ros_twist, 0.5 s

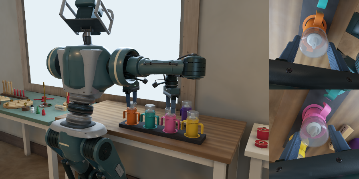R 258 -349 141, 1 0 -100, 71 70 1, 57. L 256 -107 141, 2 -2 -100, -100 -2 -2, 57. Base. Camera -849 -816 483, 83 52 -19, 53 -85 0

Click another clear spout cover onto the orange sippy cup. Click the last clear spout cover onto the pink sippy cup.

right_twist: {linear: {x: -0.001, y: 0.001, z: 0.009}, angular: {x: 0.00, y: -0.01, z: 0.00}}
right_gripper: {position: 0.047}
left_twist: {linear: {x: -0.001, y: 0.001, z: 0.010}, angular: {x: 0.00, y: 0.00, z: 0.00}}
left_gripper: {position: 0.045}
cmd_vel: {linear: {x: 0.000, y: 0.000}, angular: {z: 0.000}}
